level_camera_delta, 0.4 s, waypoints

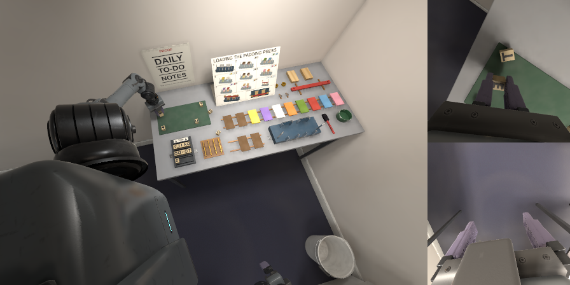R 219 784 -265, 0 100 0, 41 0 -91, 94. L -343 900 557, 0 100 1, 82 0 57, 25. Base. Head 66 69. Camera 1754, 0 93 36, 100 0 0

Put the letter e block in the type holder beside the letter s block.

R500500499 L537490430500552500489 B500500500
